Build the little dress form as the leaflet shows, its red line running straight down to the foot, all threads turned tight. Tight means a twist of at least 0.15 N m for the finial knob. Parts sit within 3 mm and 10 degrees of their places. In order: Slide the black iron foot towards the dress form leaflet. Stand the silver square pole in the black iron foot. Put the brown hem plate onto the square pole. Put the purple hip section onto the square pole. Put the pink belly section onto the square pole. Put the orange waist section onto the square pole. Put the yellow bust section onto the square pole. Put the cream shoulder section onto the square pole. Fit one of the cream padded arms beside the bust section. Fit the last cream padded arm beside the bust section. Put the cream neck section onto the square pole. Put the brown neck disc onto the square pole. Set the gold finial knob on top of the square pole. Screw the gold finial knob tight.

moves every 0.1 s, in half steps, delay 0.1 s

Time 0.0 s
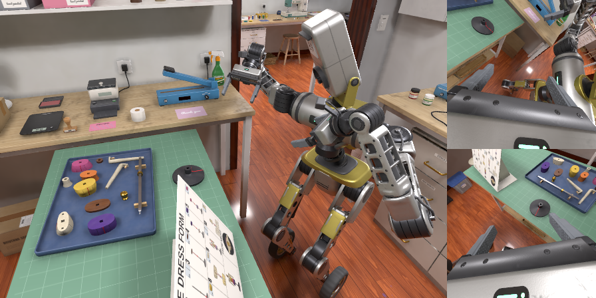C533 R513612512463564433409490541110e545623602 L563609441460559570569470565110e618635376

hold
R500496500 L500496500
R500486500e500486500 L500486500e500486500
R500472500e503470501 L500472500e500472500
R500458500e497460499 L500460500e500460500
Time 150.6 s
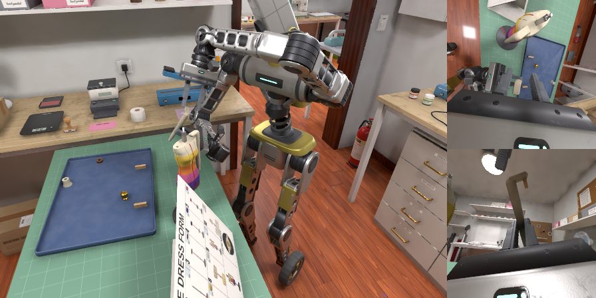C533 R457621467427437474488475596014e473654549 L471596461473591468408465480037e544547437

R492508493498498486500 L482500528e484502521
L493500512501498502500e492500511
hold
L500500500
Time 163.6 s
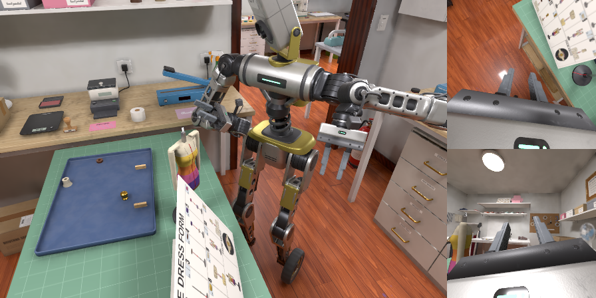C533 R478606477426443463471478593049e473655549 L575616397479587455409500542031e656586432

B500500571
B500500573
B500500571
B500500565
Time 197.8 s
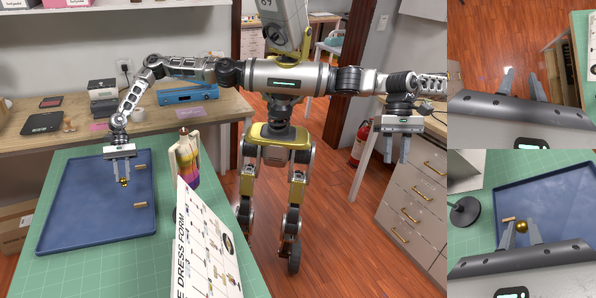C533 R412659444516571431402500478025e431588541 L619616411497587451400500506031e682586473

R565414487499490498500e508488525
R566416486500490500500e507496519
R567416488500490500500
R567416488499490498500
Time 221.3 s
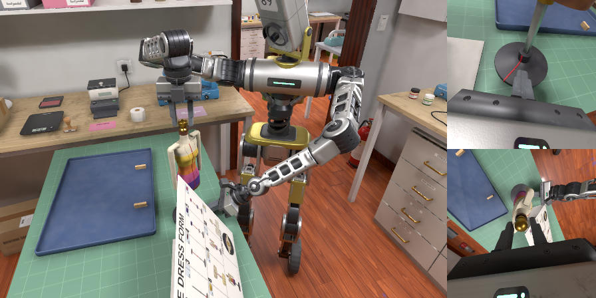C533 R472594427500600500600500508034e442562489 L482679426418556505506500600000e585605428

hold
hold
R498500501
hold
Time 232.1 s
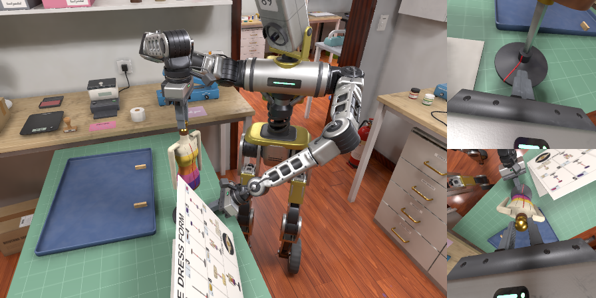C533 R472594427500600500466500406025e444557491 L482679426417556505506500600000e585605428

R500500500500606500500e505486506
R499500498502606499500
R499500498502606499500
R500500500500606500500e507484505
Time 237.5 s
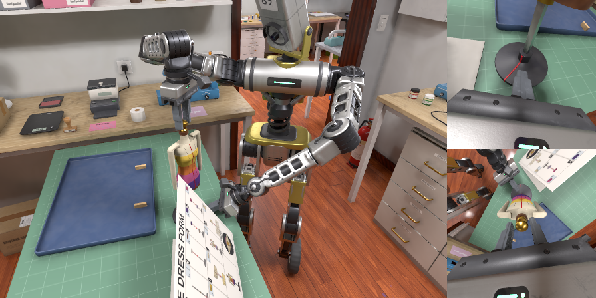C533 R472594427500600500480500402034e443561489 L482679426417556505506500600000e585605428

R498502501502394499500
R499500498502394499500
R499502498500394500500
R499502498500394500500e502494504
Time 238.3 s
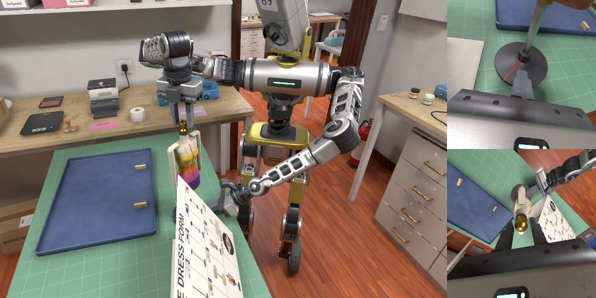C533 R472594427500600500598500481034e442563488 L482679426417556505506500600000e585605428

R497502499500418500500
R497502499500450500500
hold
hold
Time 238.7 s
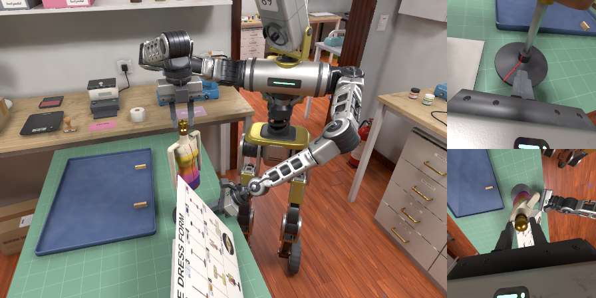C533 R472595427500600500595500530034e442565488 L482679426417556505506500600000e585605428

R499500498
R499500498500500500486
hold
hold
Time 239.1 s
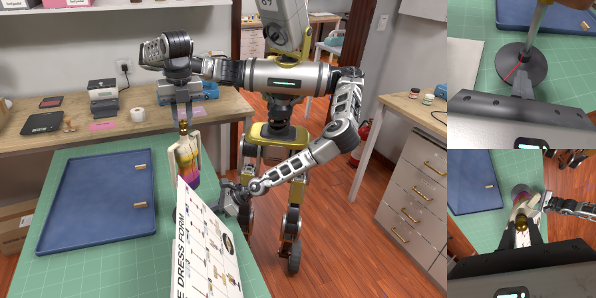C533 R472595427500600500595500530025e442564488 L482679426417556505506500600000e585605428

hold
R499500498500518500493
R499502498500550500500e502490504
R499502498500578500500
R500502500500594500500
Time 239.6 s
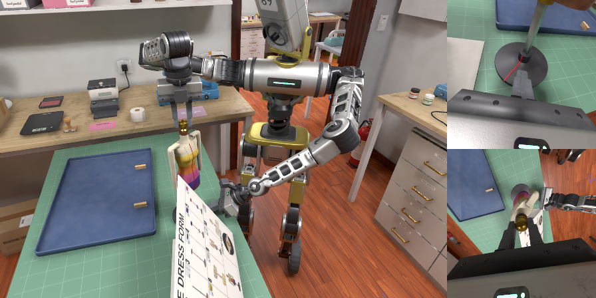C533 R472595427500600500599500513025e442564488 L482679426417556505506500600000e585605428

R497502499500602500500
R497502499500604500500e503488505
R499502498500604500500
R499502498500604500500
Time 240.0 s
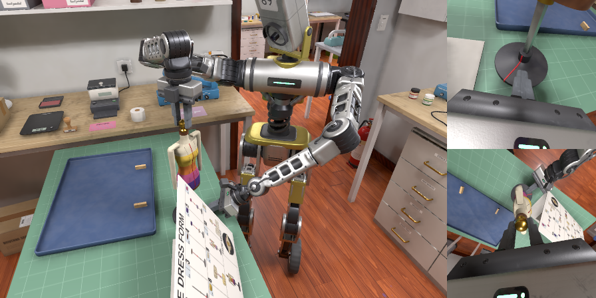C533 R472595427500600500577500436025e443561489 L482679426417556505506500600000e585605428

R499502498500604500500e503488505
R499502498500604500500
R499502498500604500500
R499502498499604498500e503488507
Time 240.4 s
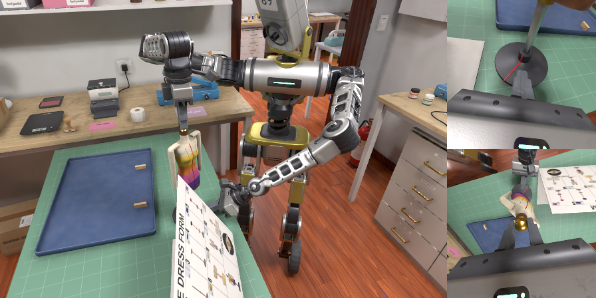C533 R472595427500600500510500400025e443559490 L482679426417556505506500600000e585605428

R499502498499606498500
R499502498500606500500
R499502498500604500500
R499502498500604500500e505484506
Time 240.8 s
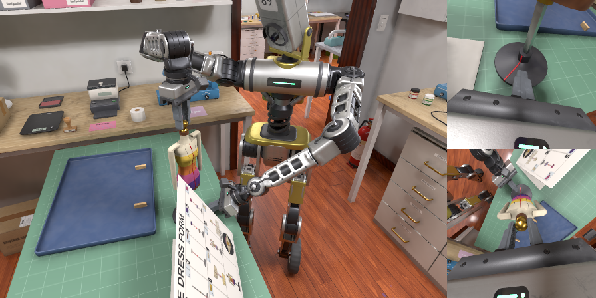C533 R472595427500600500437500423025e444557491 L482679426417556505506500600000e585605428

R499502498500604500500
R499502498500604500500
R499502498500604500500
R499502498500606500500e507484505
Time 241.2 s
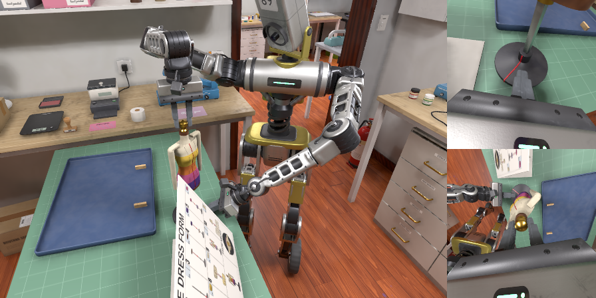C533 R472595427500600500401500489025e445554492 L482679426417556505506500600000e585605428

R499502498500606500500
R499502498500604500500
R499502498500604500500e510482506
R497502499500606500500
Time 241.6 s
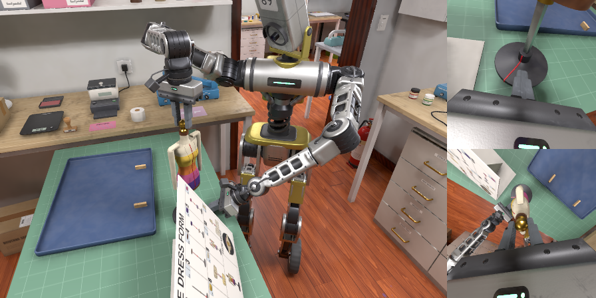C533 R472595427499600500421500562025e447550494 L482679426417556505506500600000e585605428

R499502498500606500500
R499502498500604500500
R499502498500604500500
R499500498499606498500e503494501
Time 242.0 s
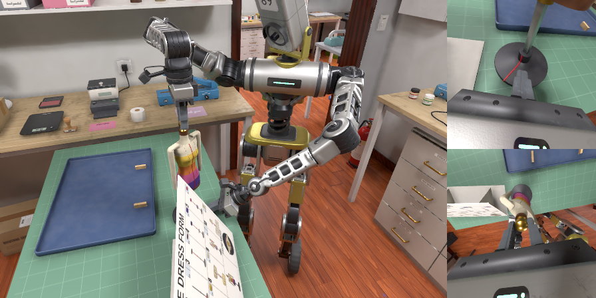C533 R472595427499600500478500598026e448548494 L482679426417556505506500600000e585605428

R499500498499600498500
R497500499500592500490
R497502499500572500500
R499500498500544500500
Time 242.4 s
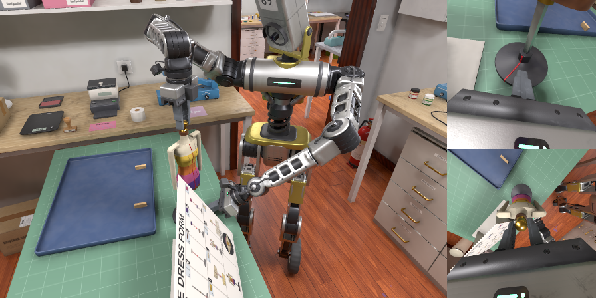C533 R472595427500600500554500584026e449545495 L482679426417556505506500600000e585605428

R499500498502524499500
R499500498502514499500
R497502499500510500500
R497502499500508500500
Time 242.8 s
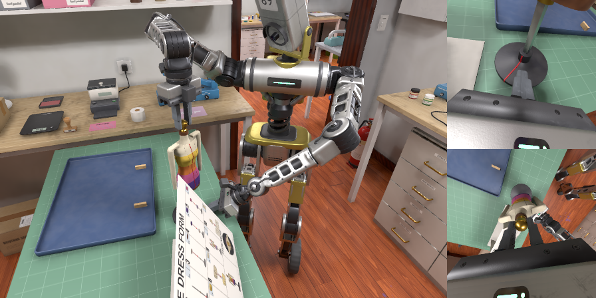C533 R472595427500600500566500575025e450545495 L482679426417556505506500600000e585605428

hold
R497502499500504500504
hold
hold
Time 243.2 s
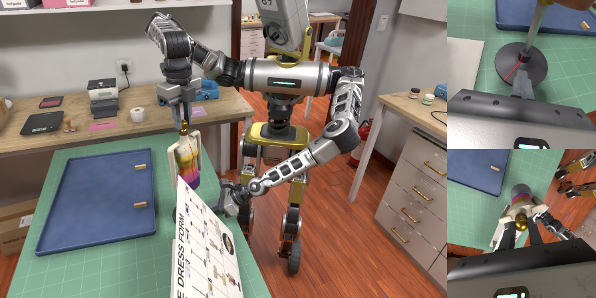C533 R472595427500600500569500572025e450545495 L482679426417556505506500600000e585605428

hold
hold
R497502499500500500510
R497502499500500500509
hold
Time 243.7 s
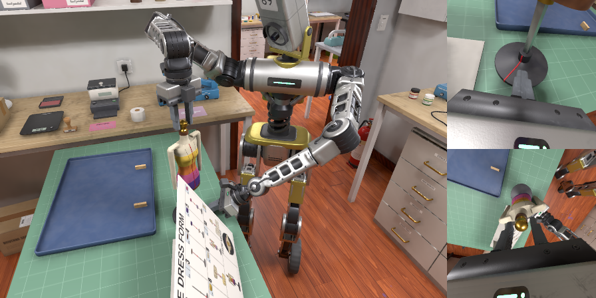C533 R472595427500600500569500572035e450545495 L482679426417556505506500600000e585605428

hold
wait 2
R499500498500472500500
R499500498500442500500
R499502498500424500500
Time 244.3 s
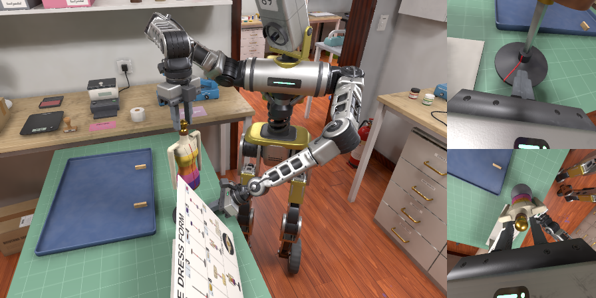C533 R472595427500600500553500585034e449546495 L482679426417556505506500600000e585605428

R499502498500416500500
R498502501500420500500e495508498
R500500500500432500500
R499500498500460500500
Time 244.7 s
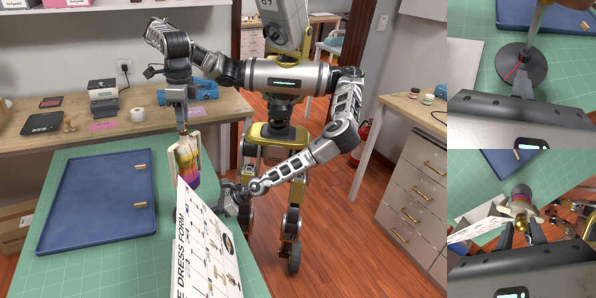C533 R472595427500600500498500600034e448548494 L482679426417556505506500600000e585605428

R499502498500486500500
hold
R499500498
R497500499500500500486
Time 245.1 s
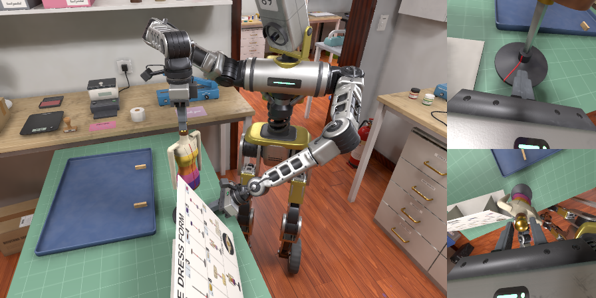C533 R472595427500600500492500600034e447549494 L482679426417556505506500600000e585605428

hold
hold
hold
R499502498502504499493
R499502498502522499504
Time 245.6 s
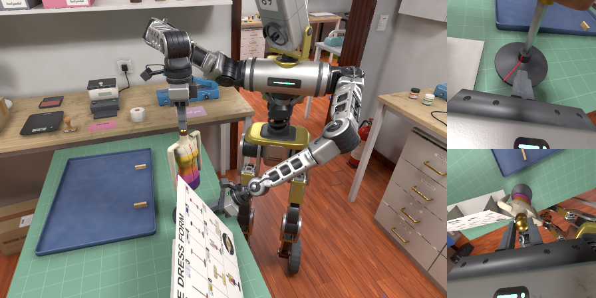C533 R472595427500600500491500600025e447549494 L482679426417556505506500600000e585605428

R499502498500542500500
R499502498500552500500
R499502498500552500500
R497500499500540500500
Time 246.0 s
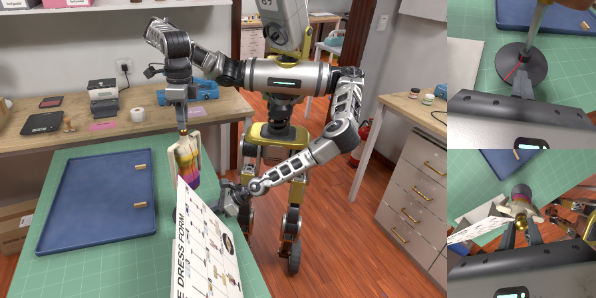C533 R472595427500600500520500598026e448547494 L482679426417556505506500600000e585605428

R497500499500526500500
R499500498500516500500
R499500498500510500500
R499500498500506500500
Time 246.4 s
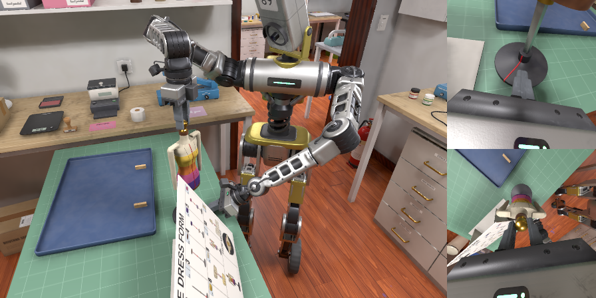C533 R472595427500600500538500593025e449547495 L482679426417556505506500600000e585605428

R497500499500504500500
R497500499500504500500
hold
hold
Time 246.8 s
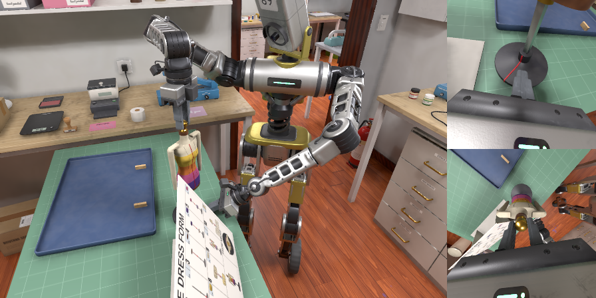C533 R472595427500600500540500592025e449547495 L482679426417556505506500600000e585605428

hold
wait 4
R498500501500500500510
hold
hold
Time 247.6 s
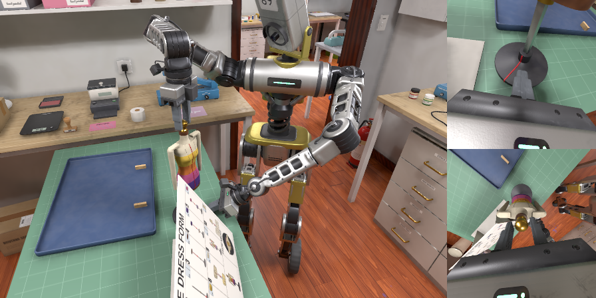C533 R472595427500600500540500592035e448547495 L482679426417556505506500600000e585605428

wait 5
R499502498
hold
hold
R499502498500472500500
R499502498502444499500
R499502498502434499500
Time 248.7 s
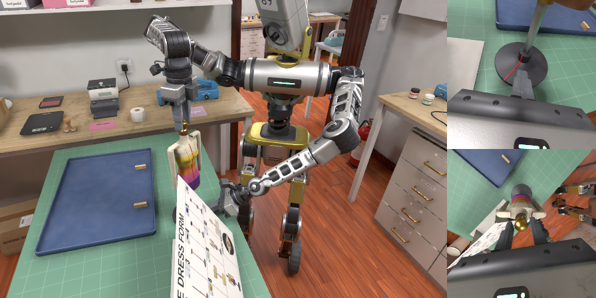C533 R472595427499600500527500596035e448548494 L482679426417556505506500600000e585605428

R499500498500440500500e497506499
R499500498500462500500
hold
R497502499500498500500
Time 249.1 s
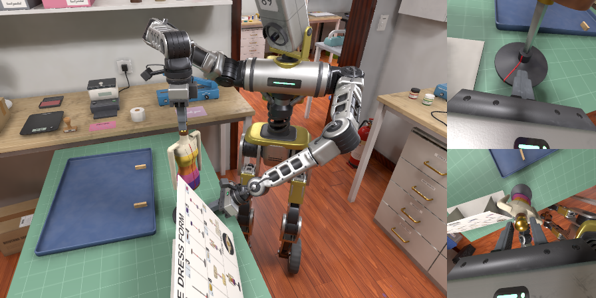C533 R472595427500600500492500600035e448549494 L482679426417556505506500600000e585605428

hold
R499500498500500500485
R499500498
hold
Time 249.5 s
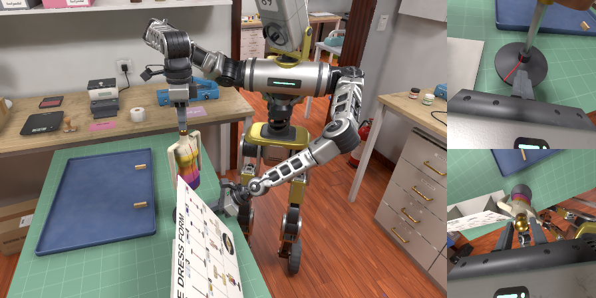C533 R472595427500600500491500600024e448549494 L482679426417556505506500600000e585605428

hold
R499502498500512500500
R499502498500532500493
R499502498500548500504
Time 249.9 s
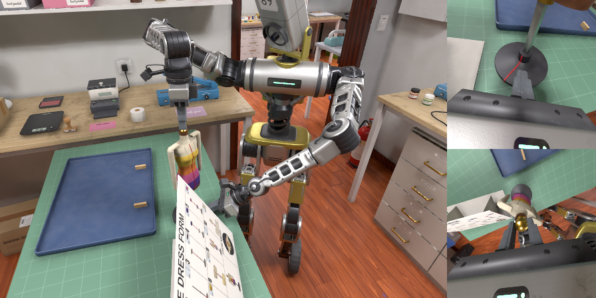C533 R472595427500600500497500600025e448549494 L482679426417556505506500600000e585605428

R499502498500554500500
R497500499500546500500
R497500499499532498500
R499500498499520498500
